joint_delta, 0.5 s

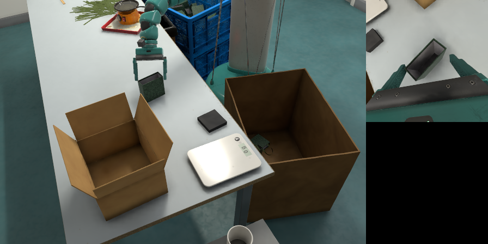R joints -29 33 25 -1 21 -21 131, 916 -200 842, 60 23 -77, 36 -93 0, 110. Torso joints 502. Camera 1846 380 1667, -63 -30 -71, -38 92 -6

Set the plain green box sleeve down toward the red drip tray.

R686472376518569494503500 T502
